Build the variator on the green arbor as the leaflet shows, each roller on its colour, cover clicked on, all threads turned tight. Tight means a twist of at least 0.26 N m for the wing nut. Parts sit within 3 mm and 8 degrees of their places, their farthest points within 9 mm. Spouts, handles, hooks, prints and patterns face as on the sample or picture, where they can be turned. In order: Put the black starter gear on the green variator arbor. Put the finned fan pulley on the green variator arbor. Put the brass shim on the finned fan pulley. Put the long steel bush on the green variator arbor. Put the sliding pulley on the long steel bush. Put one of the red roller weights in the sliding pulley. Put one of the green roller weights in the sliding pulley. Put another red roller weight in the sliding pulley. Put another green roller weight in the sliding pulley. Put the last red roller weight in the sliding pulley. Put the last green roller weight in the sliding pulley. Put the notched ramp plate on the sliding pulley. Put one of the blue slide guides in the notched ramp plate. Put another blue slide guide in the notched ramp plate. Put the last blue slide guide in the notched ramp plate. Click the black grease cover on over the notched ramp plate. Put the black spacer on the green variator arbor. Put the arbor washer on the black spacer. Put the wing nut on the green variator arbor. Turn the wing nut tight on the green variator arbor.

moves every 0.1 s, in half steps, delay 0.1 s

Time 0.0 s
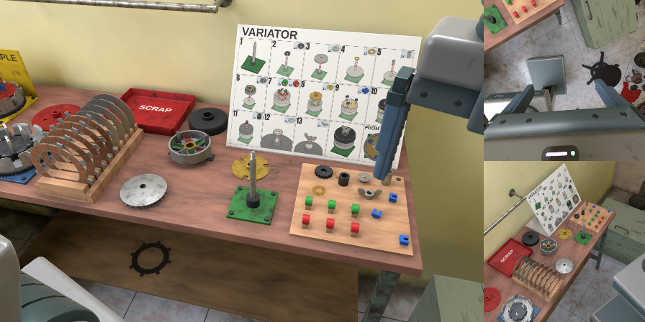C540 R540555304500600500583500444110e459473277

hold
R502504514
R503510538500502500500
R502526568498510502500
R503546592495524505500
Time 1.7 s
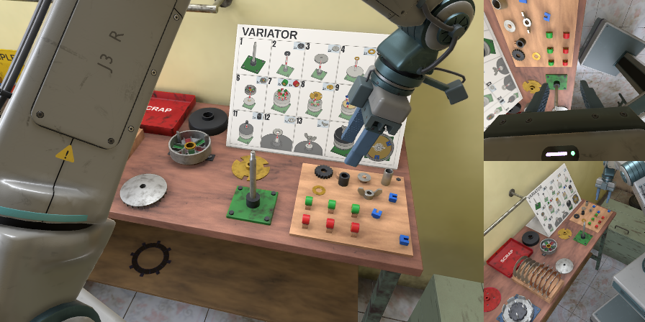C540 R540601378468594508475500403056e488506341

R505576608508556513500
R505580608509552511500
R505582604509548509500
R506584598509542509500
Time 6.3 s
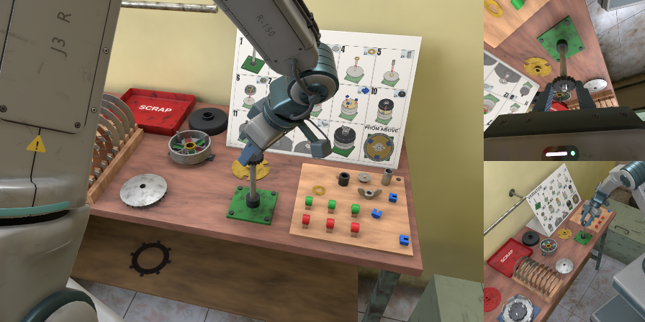C540 R499616389463588532434500425040e472498339

R500586500e522552548
R500588500
R500578500
R500560500
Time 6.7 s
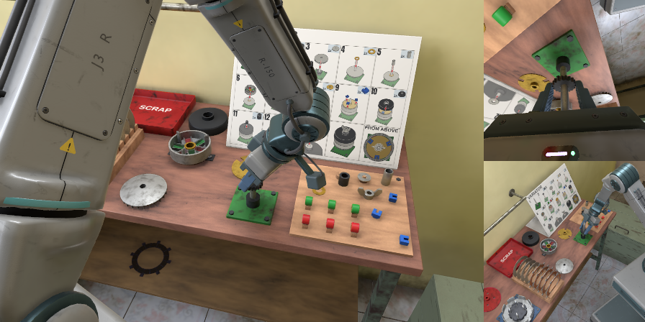C540 R499633389463588532434500425040e477508348

R500538500
R500518500
hold
hold
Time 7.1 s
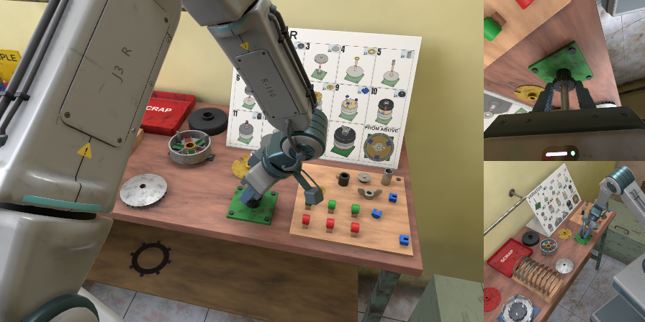C540 R499638389464587532434500425040e479512350

R500502500500500500515
hold
hold
hold
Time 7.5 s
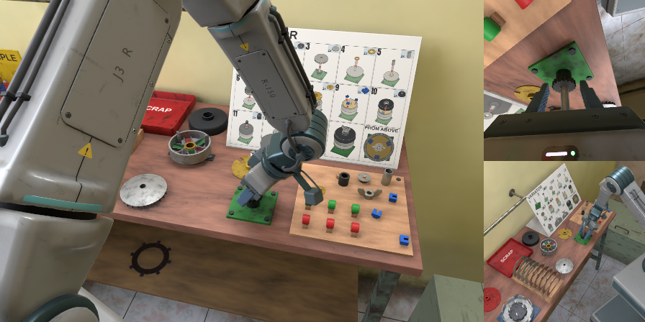C540 R499639389463587532434500425055e479512350

R505486495
R515464488
R515440488498498498500
R506424497
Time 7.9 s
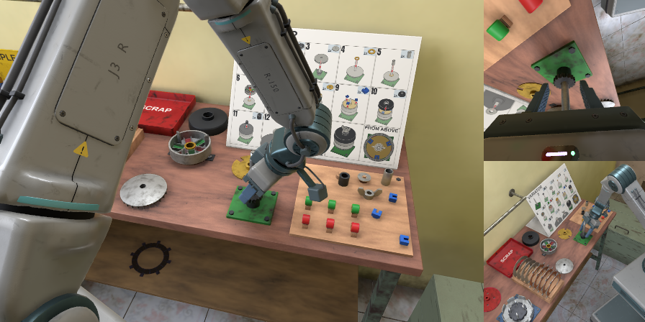C540 R502632388464588531434500424055e478507347

R480428519496494497540
R446446537495492495540
R417470548493490491540e423480499
R399492547493490491517e418492508
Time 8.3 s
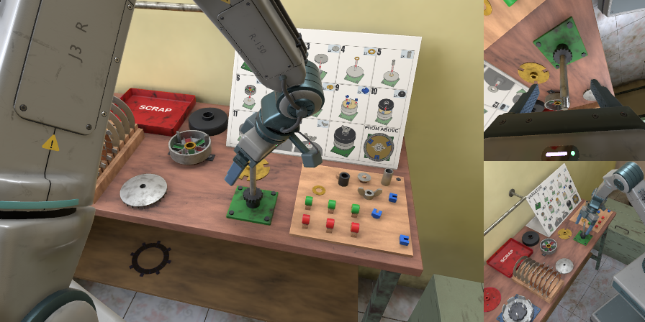C540 R492620394466590526438500421100e467500343

R392508539493488489500
R391520528493488489500
R389528518493488489500
R388536508493490491500
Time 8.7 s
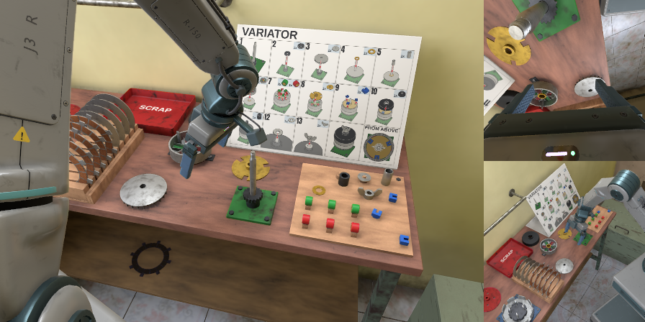C540 R469624400471594519445500416110e451500345

R391542499495490491500
R396546489495490493500
R411546485497494494500
R438544485498496496500
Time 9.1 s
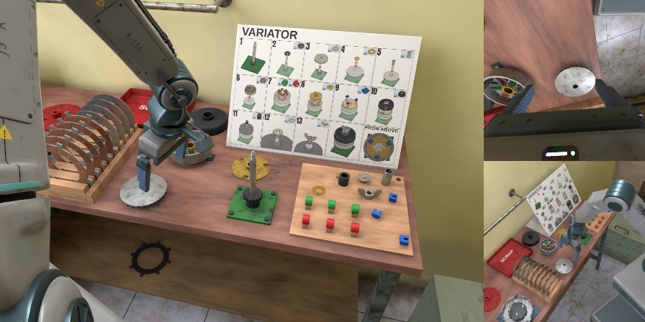C540 R448633398476596513451500413110e439503347

R467530490
R487514496
hold
R502500500
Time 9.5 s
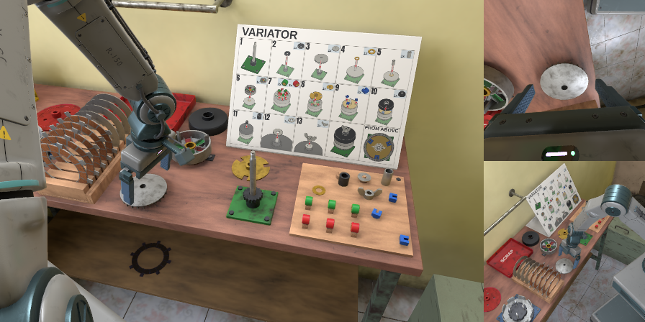C540 R444637397476596513451500413110e438505348

hold
R502512500
R502530500
R498540502e501528524
R491534505
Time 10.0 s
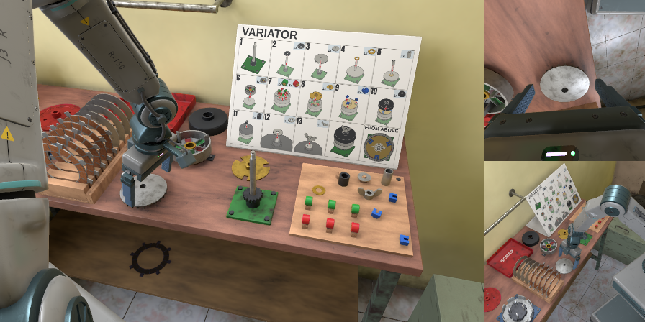C540 R444641397476596513451499413110e438508351

R489522505
R494512503
R500504500502500500482
R500498500
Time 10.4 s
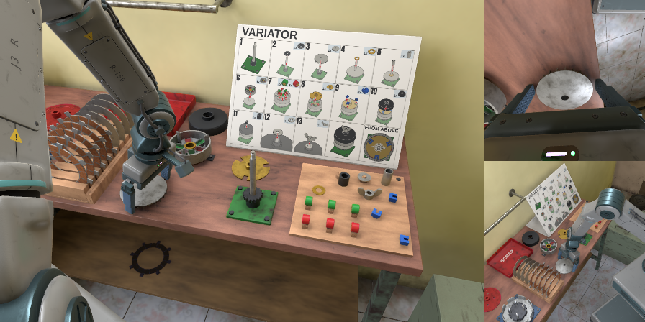C540 R442645398476596513451500413110e438511353

R500496500500500500500
hold
hold
hold
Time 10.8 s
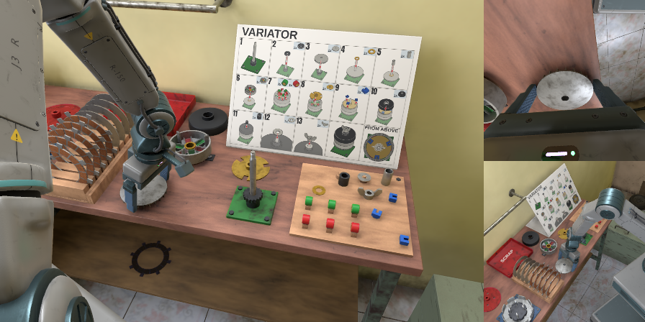C540 R442645398477596513451500413101e438511353

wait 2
R504468498
R514434496
R537404493
R563396488
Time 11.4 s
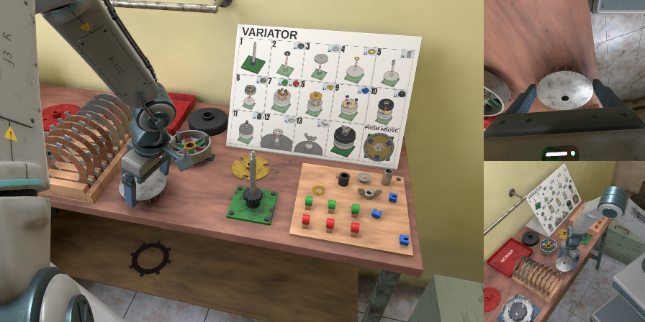C540 R444636397476596513451500413101e438503346

R585400484
R596410480
R606420479e536466463
R612428478e537474471
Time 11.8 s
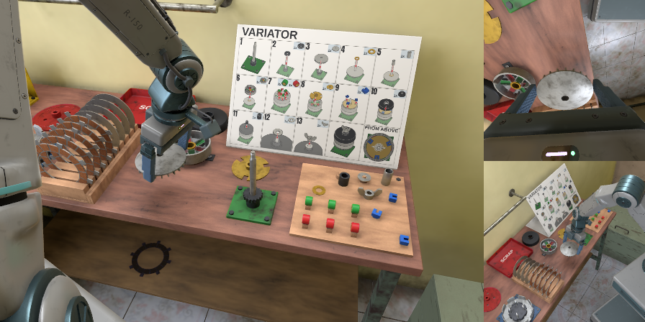C540 R462617394476596513452500413101e445493336

R618438477
R620448477
R622462477
R618476477502500498500
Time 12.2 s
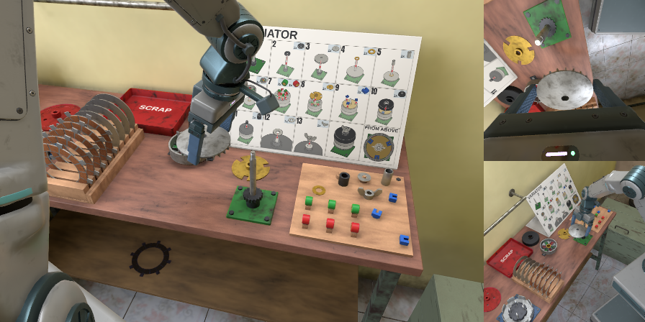C540 R486604390476596513452500412101e455491334

R591502483
R557522489
R524522495
R508508499
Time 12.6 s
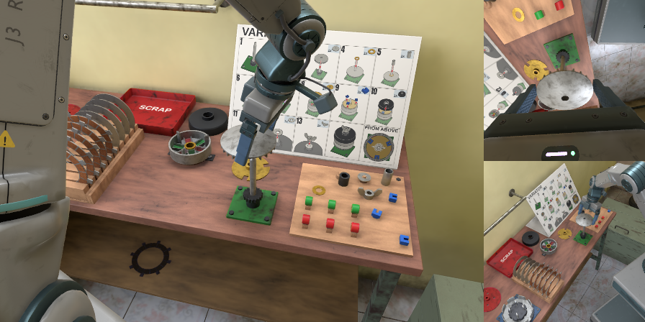C540 R503606387477596514452501412101e462494337

hold
hold
R500514500
R500532498
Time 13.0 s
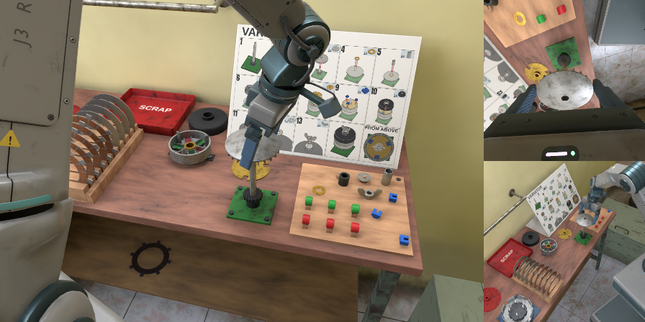C540 R503606387477596514452501412101e462494337

R500548498e505524528
R500556500e508530533
R500570500e517536536
R500582500
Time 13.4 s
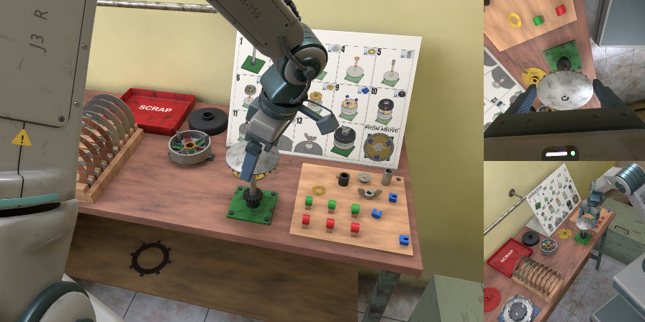C540 R503617387477596514452501412101e465500344

R500580500
R500570500
R500552500
R500536500
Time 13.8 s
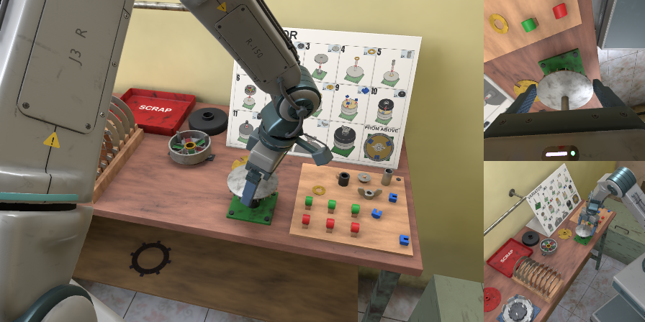C540 R503633386477596514451501413101e469508350

R500516500
hold
R500500500
hold
R500500500500500500510
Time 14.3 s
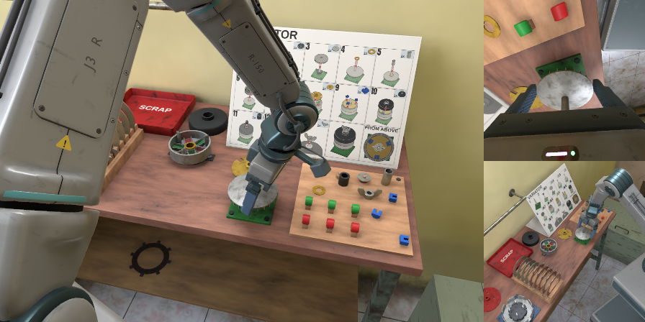C540 R503636386477596514451501413101e470509351

hold
hold
hold
R502496498
R509476495
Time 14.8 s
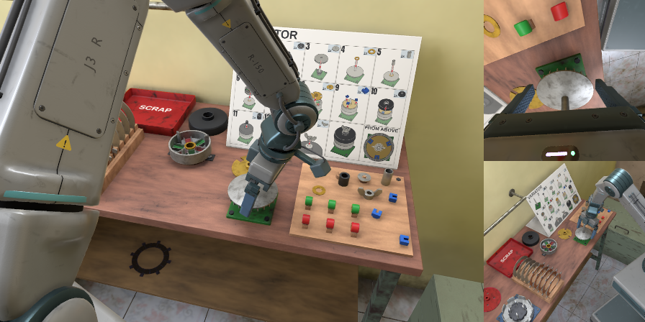C540 R503636386477596514451501413110e470509351

R521456493500500502460
R542446501503500506460
R564454510505500511460
R584478524508500517468
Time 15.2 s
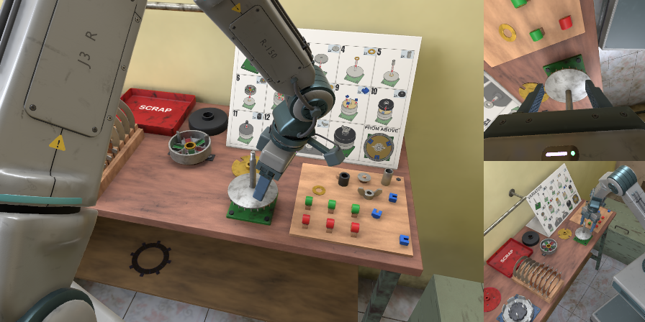C540 R511626387474595516451501413065e474506348

R593504535508500519500
R592528543508500519500e591582523
R582542542510500519500e587590520
R560544533508502513500
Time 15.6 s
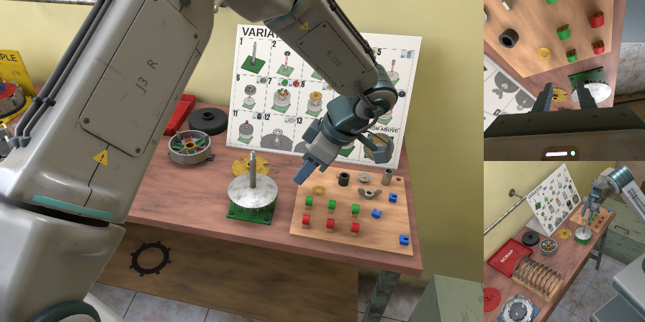C540 R530630395461589522452500413042e492522351

R539538521505502507500
R516522512
R505510505
hold
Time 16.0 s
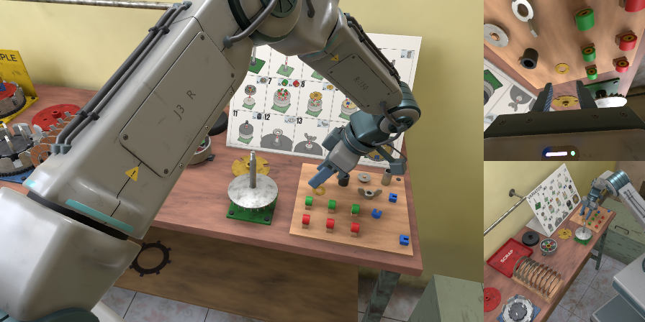C540 R535636398458587524451500413042e498529352

hold
R500516500
R502534500
R502540500
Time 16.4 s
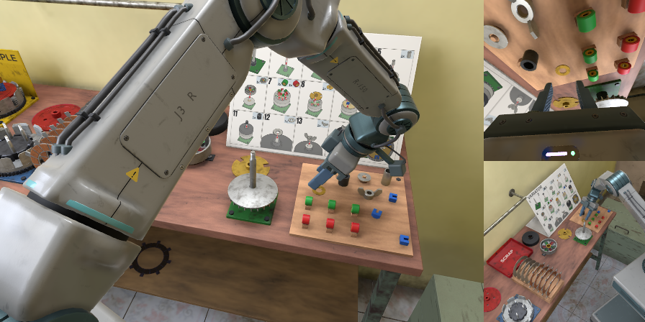C540 R535639398458588524451500413042e499531353

R500534500
R500522500
R500510500500500498476
hold
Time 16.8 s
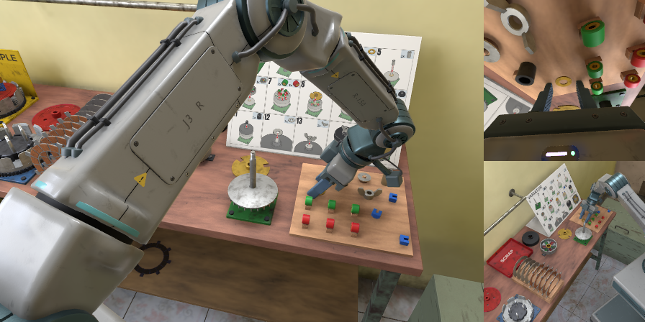C540 R535643398458588524451500413031e500534353

R500504500
hold
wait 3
R496474499
R490442497500502500500
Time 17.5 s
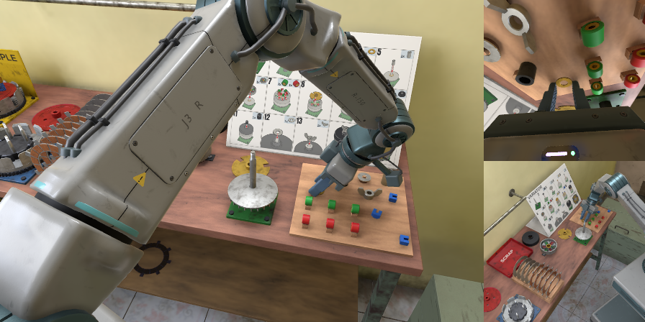C540 R535642398459588524451500413028e500533353

R471410493500508500500
R452400490500514500500e441408477
R436398486500516500500e428400471
R425402483500518500500
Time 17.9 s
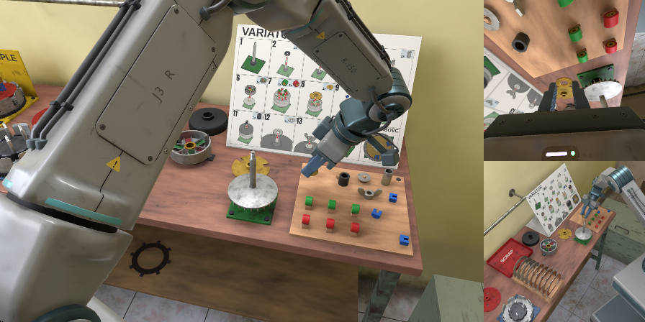C540 R526623396461588527444501417028e489515348

R419410480500520500500
R413418478500520500500
R409436479498516500500
R413456478498512502500
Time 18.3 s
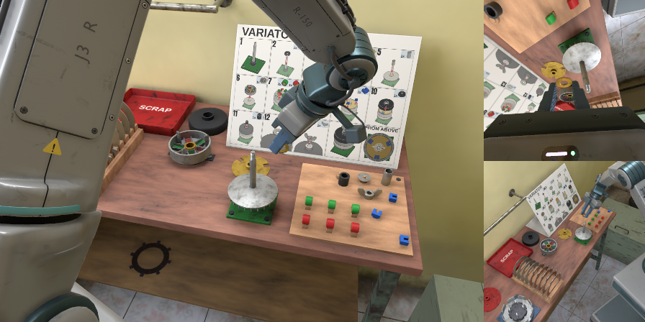C540 R509606392466588532433501426028e473496337

R438488485500508502500
R465514490
R485518496
R494508501
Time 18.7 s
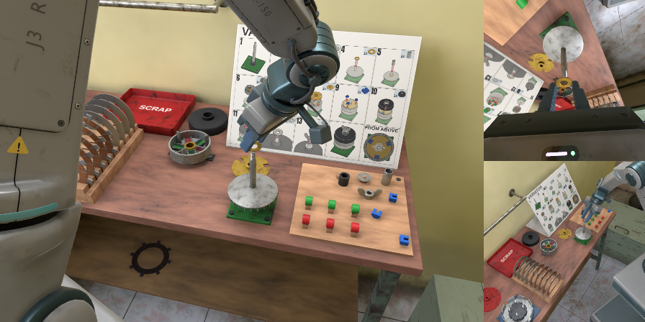C540 R499606389466588533430501428028e468492333

hold
hold
R502518500498500500500
R502538500
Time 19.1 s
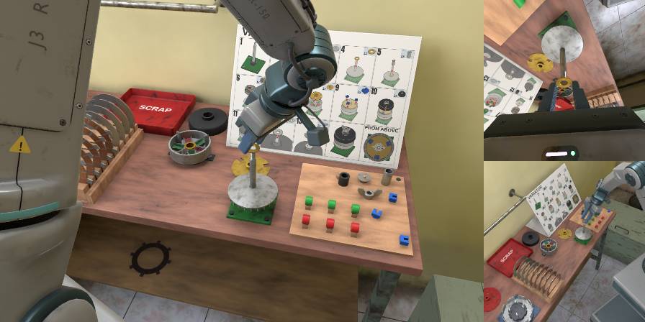C540 R499607389466588533430500428028e469492334

R502558500
R500570500e517536538
R500578498e520544544
R500580500
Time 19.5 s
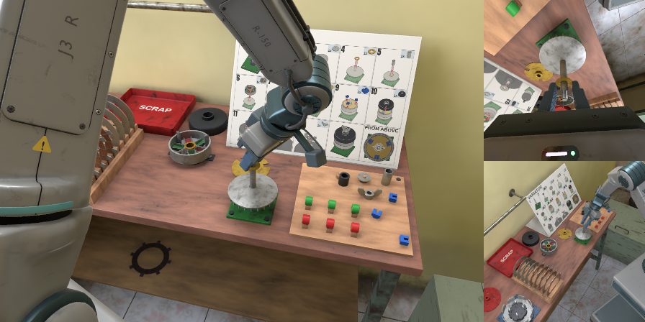C540 R499621389466588533430500428028e472500341

R500564500
R500544500
R500522500
hold
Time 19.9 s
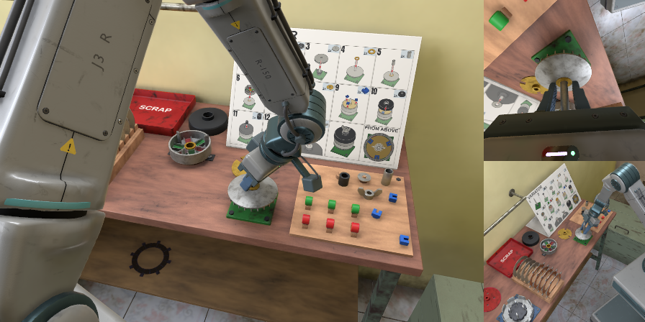C540 R499631389466588533430500428028e476506346

hold
R500502500500500498515
hold
hold
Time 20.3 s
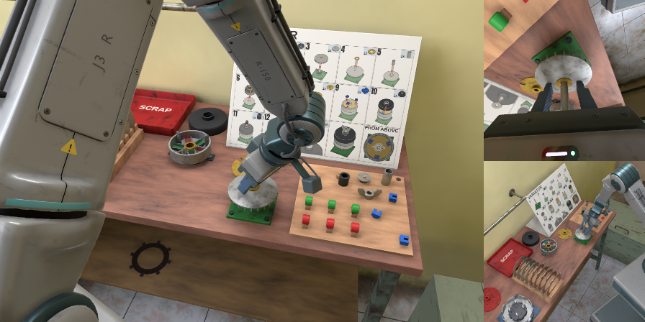C540 R499631389467588533430500428043e476506346

hold
R502496498
R509476491
R518458482
R533456474
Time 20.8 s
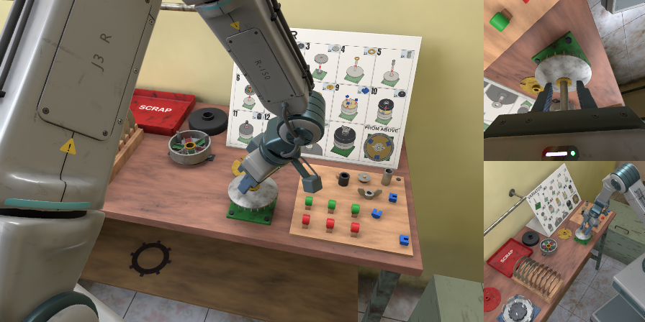C540 R500628388467588533430500428043e476503344

R547470470498498498500
R578482482493500493500
R605490499489500489489
R621498519484500484500e521548538
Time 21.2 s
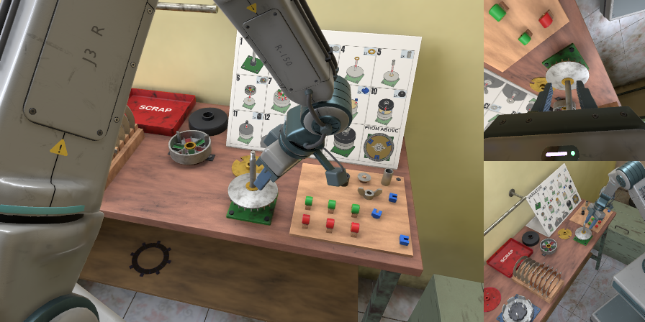C540 R513622384470590530430501428043e479503342

R625504533480500482500
R622506543479500478500
R622510543479500476500
R624512541479500478500
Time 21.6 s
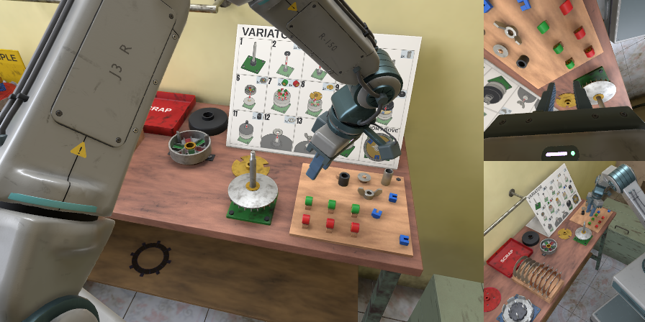C540 R539623391482597517431500428032e484517352

R624516539481502478500
R625522533483502480500
R619528530486500484500
R591534523491500489500
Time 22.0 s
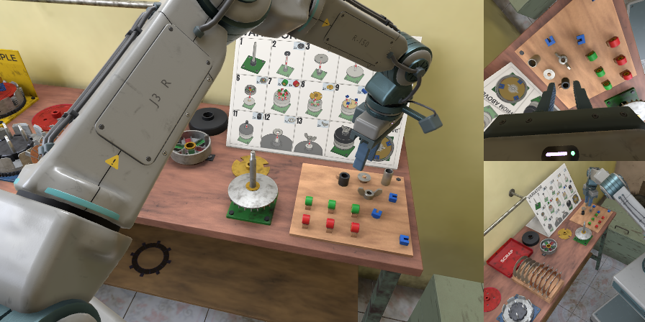C540 R564627398495600504430500428032e497538357

R560534515
R529522507
hold
hold
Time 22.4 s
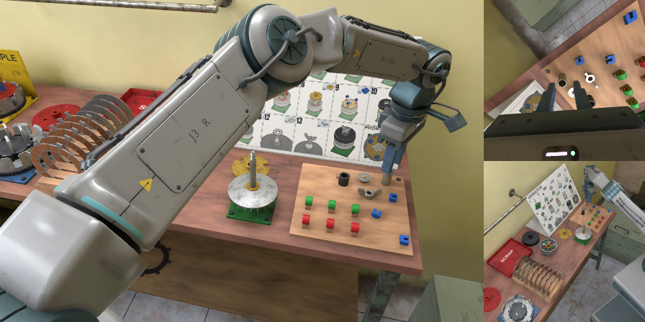C540 R576632400499600501430500429032e504548356

R498498502
R500502502
R500516502
R499530504
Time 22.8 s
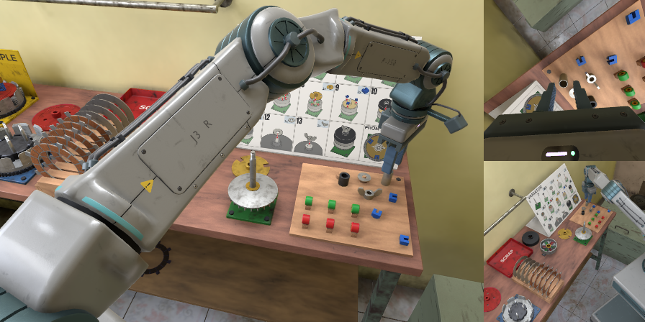C540 R575633401499600501430500429032e504549356

R500536504
R500532502500500498500
R500524498
R500512500500500500478
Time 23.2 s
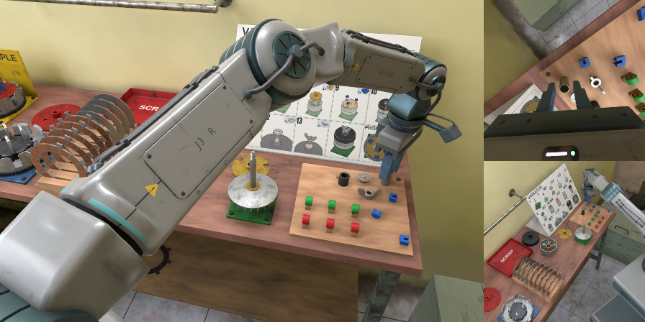C540 R575639401499600501430500429032e505552357

R500504500
R500502500
hold
hold
hold
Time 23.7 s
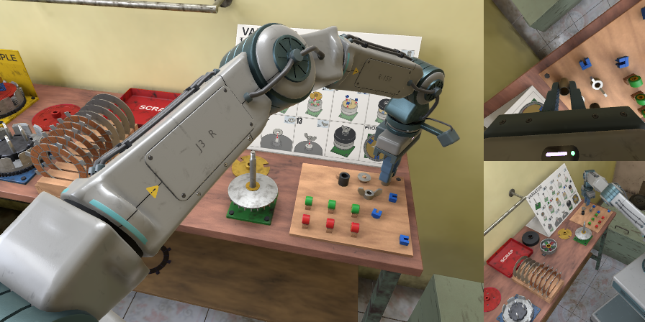C540 R575640401499600501430500429018e505553357

hold
R492480499e485484506
R477454497e467458512
R449430492
R422426485
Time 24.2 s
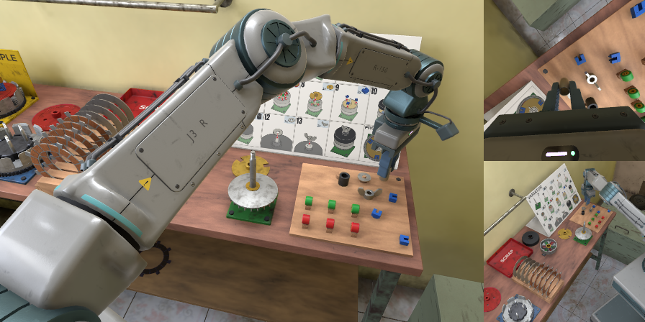C540 R570633401499600501430500429018e498544359

R401430484
R393434483
R389438481
R389442479
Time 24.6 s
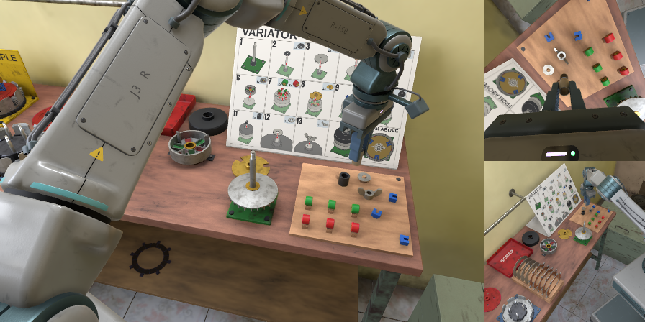C540 R549619397500600501430501428018e479523358

R387446480
R387448480
R385450480
R385454480e408440457
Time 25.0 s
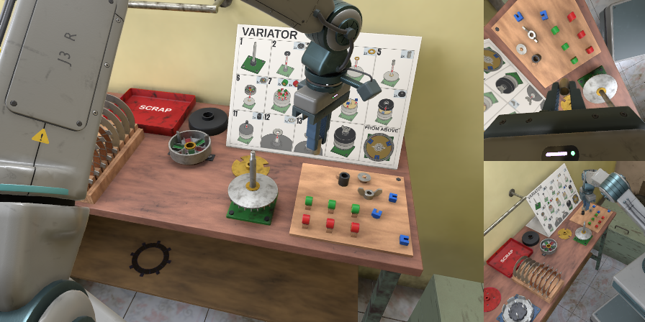C540 R526608393500600501430501428018e460507351

R385462480
R391470481
R413486484
R442502489
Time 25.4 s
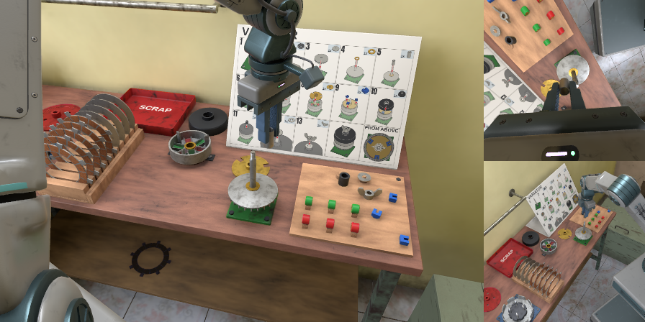C540 R504602389500600501430500428018e444498342

R471508495
hold
hold
hold
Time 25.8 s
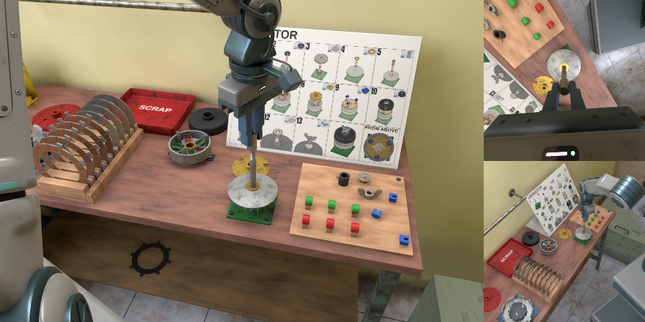C540 R500603388500600500430500428018e442497341

R500516500
R500536498
R502556500
R502566500
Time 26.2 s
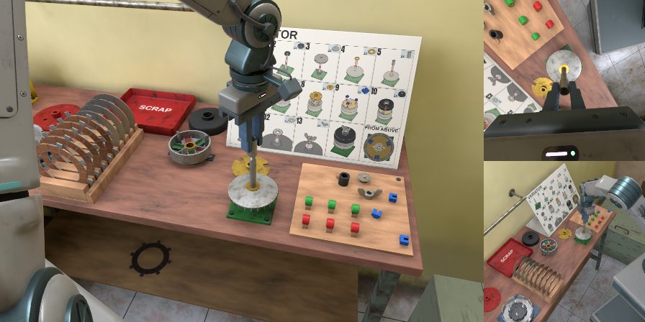C540 R500609388499600500430500428018e443500344

R500578500
R500580500
R500566500e510534531
R500544500e507524521
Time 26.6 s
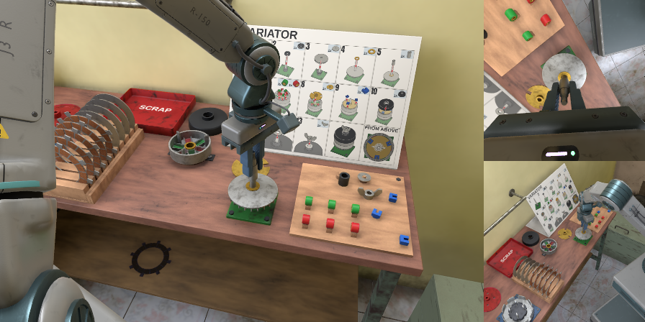C540 R500625388499600500430500429018e446507351

R500520500e503512510
R500506500
hold
hold
R498504500500498500514
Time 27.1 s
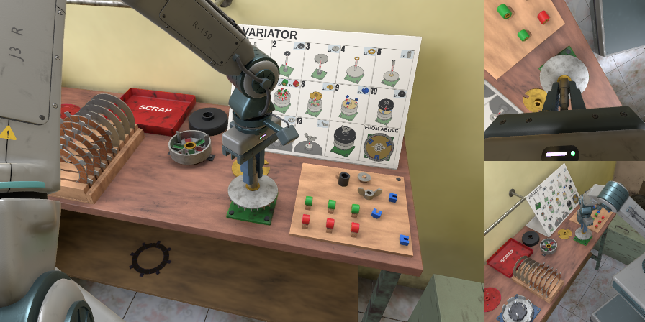C540 R500627388499600500430500428018e447508352

hold
R500502500500500500500
hold
R500484500
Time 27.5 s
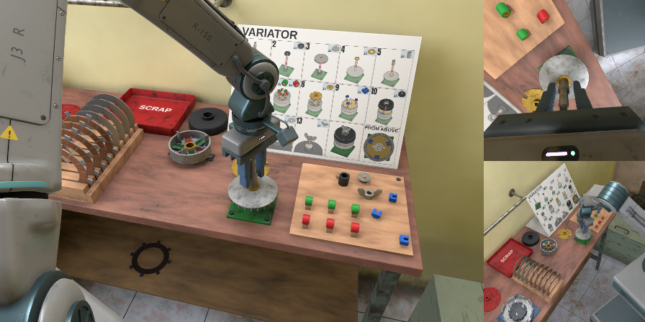C540 R500628388499600500430500428032e447509352

R500462500
R495452507
R486460516
R468478538
